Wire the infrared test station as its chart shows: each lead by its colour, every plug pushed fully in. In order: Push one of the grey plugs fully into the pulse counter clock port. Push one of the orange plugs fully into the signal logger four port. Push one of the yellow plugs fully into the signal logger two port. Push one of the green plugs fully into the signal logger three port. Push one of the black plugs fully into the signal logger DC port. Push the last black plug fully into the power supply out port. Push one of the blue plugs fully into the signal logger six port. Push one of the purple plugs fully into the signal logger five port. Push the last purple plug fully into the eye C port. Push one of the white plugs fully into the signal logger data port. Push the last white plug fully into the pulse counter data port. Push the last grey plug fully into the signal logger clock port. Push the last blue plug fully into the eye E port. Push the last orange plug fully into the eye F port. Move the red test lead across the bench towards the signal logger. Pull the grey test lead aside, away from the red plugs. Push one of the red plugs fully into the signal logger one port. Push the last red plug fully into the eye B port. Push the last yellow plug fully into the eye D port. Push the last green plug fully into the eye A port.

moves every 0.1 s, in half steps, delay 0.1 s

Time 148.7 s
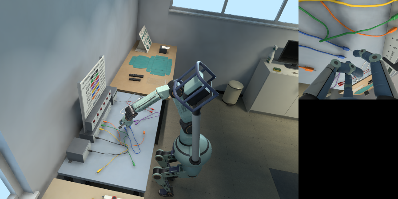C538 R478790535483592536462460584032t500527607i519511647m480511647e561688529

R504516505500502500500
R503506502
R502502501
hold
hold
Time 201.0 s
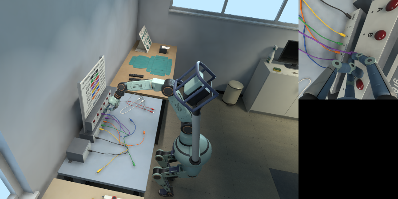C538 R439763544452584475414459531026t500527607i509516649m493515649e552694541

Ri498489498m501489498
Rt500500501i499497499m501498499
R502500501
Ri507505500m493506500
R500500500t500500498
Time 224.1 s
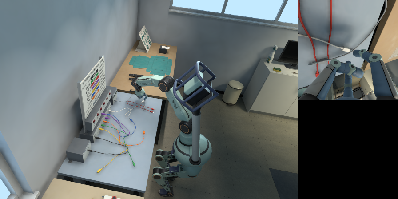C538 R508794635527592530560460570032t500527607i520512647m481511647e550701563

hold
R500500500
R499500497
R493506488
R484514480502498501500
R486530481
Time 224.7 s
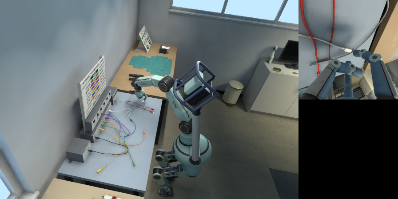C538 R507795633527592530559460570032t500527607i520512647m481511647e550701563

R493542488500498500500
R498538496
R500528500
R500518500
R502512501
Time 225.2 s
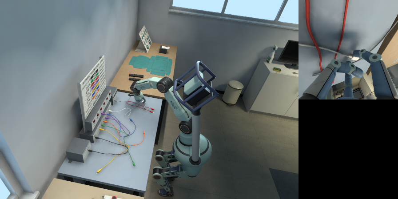C538 R506804631526592531559460570032t500527607i520512647m481511647e547704563

R505506503
R506502506
R505500508
R506500509
R506500509
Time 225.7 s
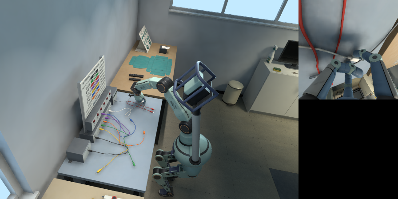C538 R507805632526592530559460570032t500527607i520512647m481511647e547704564

R506500506
R504502505
hold
R500504500
R500504500
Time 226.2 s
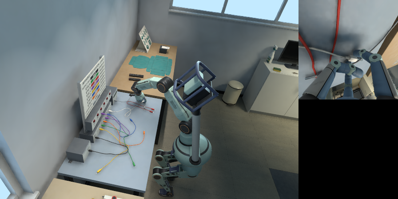C538 R508805634526592531559460570032t500527607i520512647m481511647e548704565

hold
hold
R500500500i501499500m499500499
R501496498
Ri501498500
Ri500500501
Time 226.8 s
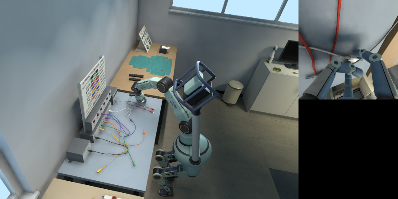C538 R508805633526592531559460570033t500527607i520511647m480511646e548704565

Ri500501500
Rm500500501
Ri491496499m507496501
Ri488493496m511494497
Ri488493496m512493496
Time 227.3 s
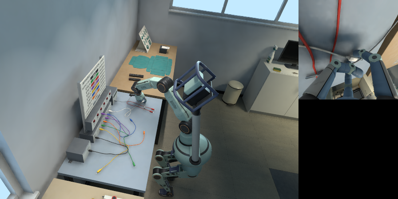C538 R508805633526592531559460570029t500527607i517510647m482510647e548704565

Ri488493494m513493494
Ri487494493m513494493
Ri486495493m514495493
Ri486498494m513497494
hold
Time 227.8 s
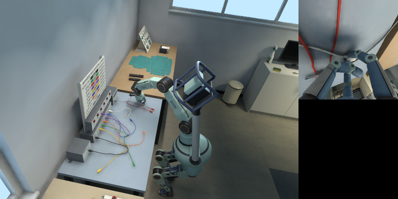C538 R508805633526592531559460570019t500527607i512502644m487504645e548704565

hold
Ri487499494
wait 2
R494496491
R487494482
R484494478
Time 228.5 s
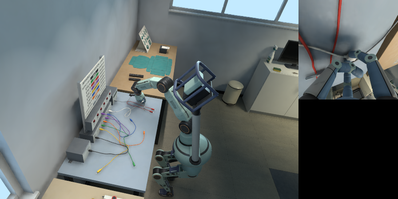C538 R508805633526592531559460570019t500527607i512503644m487504645e548704564

R481490481
R477474502496492500500
R473460523493480500500
R466450535486458500500
R461446535482440503500
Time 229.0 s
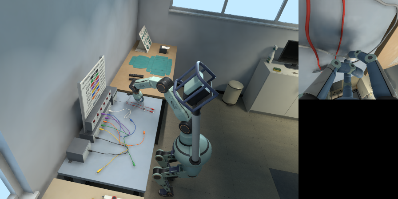C538 R502799632524592530553462576019t500527607i512502644m487504645e547704563

R477466521486458503500
R493488507494486501500
hold
hold
hold
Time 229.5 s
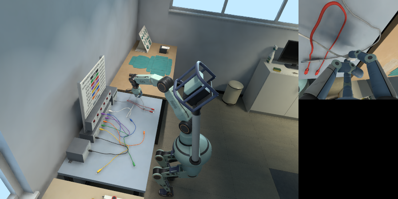C538 R496791636515595526529470591019t500527607i512502644m487504645e548704565

hold
hold
hold
hold
R487490506496478502500
R473480509491454503500
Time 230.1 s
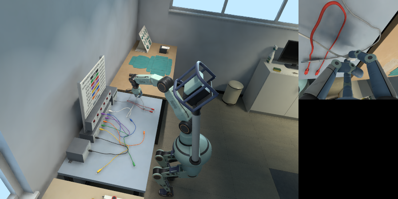C538 R496791636515595527529470591019t500527607i512502644m487504645e548704565

R466476512490440505500
R462478511490434505500
R460482507491432506500
R456486505495428508500
R455492504498428511500
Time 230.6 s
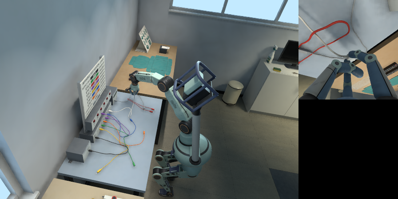C538 R486786638497598521478479595019t500527607i512503644m487504645e549704568

R455500504500430512500
R452510500504430512500
R453518499509430513500
R453528496510430514500
R454538494512434515500
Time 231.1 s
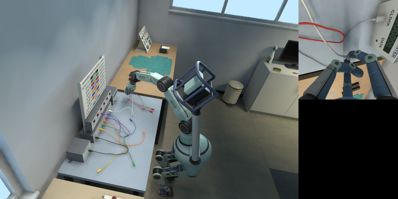C538 R473787639475596514426472561019t500527607i512503644m487504645e548707571

R455544492512444515500
R459544490511456512500
R466536490507474507500
R477524492
R488512497
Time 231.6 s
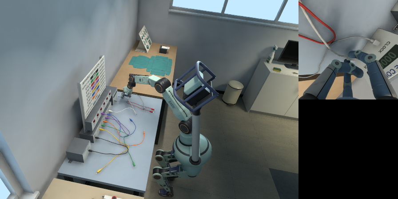C538 R461797637461592509410460519019t500527607i512503644m487504645e544713574

R496504500
hold
R498500499
hold
R500502500
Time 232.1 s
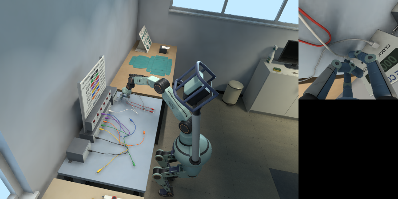C538 R459799636460591509411459519019t500527607i512503644m487504645e543714574

hold
hold
hold
R498498506501500503500t500500498
R497496512t500500499
R496496517500502500500
